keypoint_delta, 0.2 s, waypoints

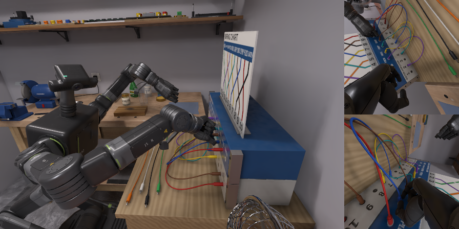R 147 367 565, 81 58 -10, 0 16 99, 0, tips 19 36 106, 19 57 107, 6 45 63, -10 43 56, -22 42 51. L 3 317 925, 61 56 57, -48 -31 82, 12, tips 18 -28 106, 18 -66 108, 6 -43 75, -10 -40 66, -21 -39 60. Base. Camera 513, -2 41 91, 100 4 0

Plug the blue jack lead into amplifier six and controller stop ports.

R507502497499501504500500495t501521487i504481487m500500500r500500500l500500500 L502501500497498504502501497t500501501i500500500m500500500r500500500l500500500 B500500500
